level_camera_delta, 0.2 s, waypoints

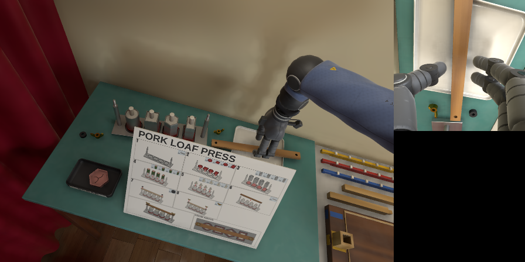R 329 729 442, -1 100 0, -9 0 -100, 42, tips 0 -33 176, 15 31 178, -15 31 178. Base. Camera 1608, 11 83 55, 99 -13 0

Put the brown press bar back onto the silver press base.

R502502500500500499499t500500500i500500500m500500500 B500500500
